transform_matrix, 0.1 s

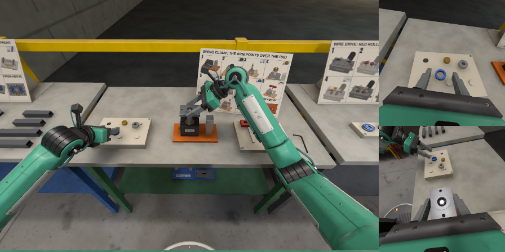R 620 -1 967, 2 75 -66, 100 -1 2, 58. L 578 328 897, 79 -13 -60, -16 -99 0, 54. Base. Head 0 46. Camera 136 2 1374, 69 0 -72, 0 -100 0
right matrix: -0.011 1.000 0.017 0.620 0.658 -0.006 0.753 -0.001 0.753 0.019 -0.658 0.967; gripper: 0.058
left matrix: 0.588 -0.165 0.791 0.578 -0.096 -0.986 -0.134 0.328 0.803 0.003 -0.596 0.897; gripper: 0.054
base: 0.000 0.000 0.000
head: 0.000 0.802

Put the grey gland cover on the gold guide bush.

right matrix: -0.009 1.000 0.017 0.620 0.657 -0.007 0.754 -0.003 0.754 0.018 -0.657 0.946; gripper: 0.048
left matrix: 0.588 -0.165 0.792 0.578 -0.096 -0.986 -0.134 0.328 0.803 0.003 -0.596 0.897
